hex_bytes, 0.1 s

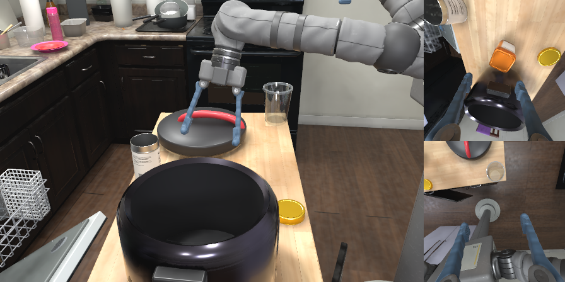R 381 203 1265, 0 100 0, 3 0 100, 124. L -15 423 803, -23 92 -32, 96 16 -21, 105. Camera 1543, -1 48 88, 100 3 0

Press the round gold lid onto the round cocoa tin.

8008008008008008000008187CF7C781F86C73B266
